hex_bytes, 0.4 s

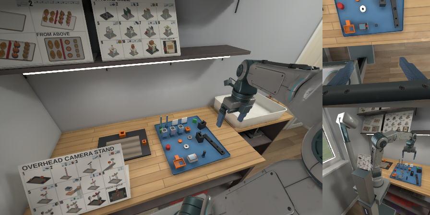R 299 371 406, 0 100 0, 96 0 29, 102. Base. Camera 775, 0 59 81, 100 0 0

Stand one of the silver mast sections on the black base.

B765FBA8B8037F7801339800800800
